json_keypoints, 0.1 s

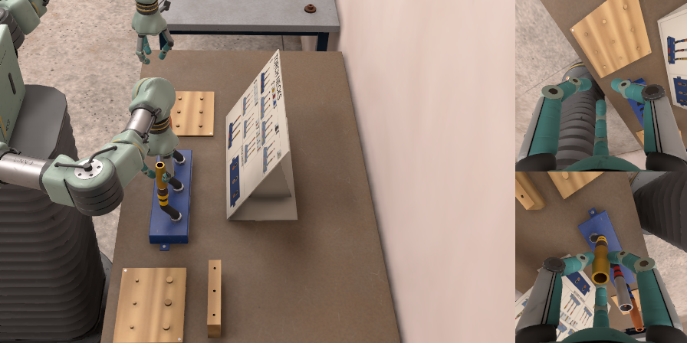R 467 -107 212, 0 -3 -100, -55 84 -2, 21, tips 0 -20 146, 17 9 146, -15 8 146. L 413 329 245, 0 0 -100, 100 0 0, 35, tips 0 26 146, 22 -13 146, -22 -13 146. Base. Camera 627 -1221 1375, 5 69 -72, 100 -3 3
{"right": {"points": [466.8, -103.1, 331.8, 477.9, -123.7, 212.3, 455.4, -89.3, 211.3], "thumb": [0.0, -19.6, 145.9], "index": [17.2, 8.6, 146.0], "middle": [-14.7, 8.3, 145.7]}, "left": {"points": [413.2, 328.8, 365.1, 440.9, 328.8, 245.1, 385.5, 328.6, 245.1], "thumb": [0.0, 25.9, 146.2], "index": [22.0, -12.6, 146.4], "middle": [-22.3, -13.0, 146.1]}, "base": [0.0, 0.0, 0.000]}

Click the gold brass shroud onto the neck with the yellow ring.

{"right": {"points": [466.1, -103.0, 326.6, 475.2, -116.2, 207.0, 457.5, -96.7, 206.4], "thumb": [0.0, -6.2, 139.9], "index": [0.5, -2.2, 136.2], "middle": [2.1, -0.8, 136.1]}, "left": {"points": [413.2, 328.5, 365.1, 441.0, 328.6, 245.1, 385.5, 328.4, 245.1], "thumb": [0.0, 25.3, 146.2], "index": [21.7, -12.0, 145.8], "middle": [-22.7, -12.2, 146.0]}, "base": [0.1, -0.1, 0.000]}
